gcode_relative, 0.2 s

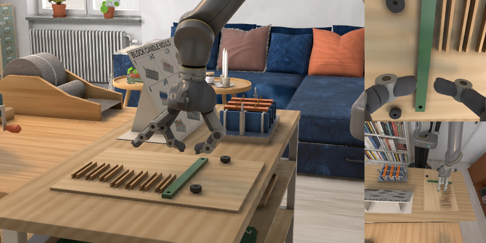R 512 253 851, 5 0 -100, 99 12 5, 22, tips 0 -24 158, 30 125 157, 0 22 160, -30 125 157. Camera -26 1428 1264, 41 -87 -26, -90 -43 -1

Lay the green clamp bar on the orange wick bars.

G91 G1 X0.7 Y5.7 Z-19.4 A0.1 B0.0 C-1.0 S22.2
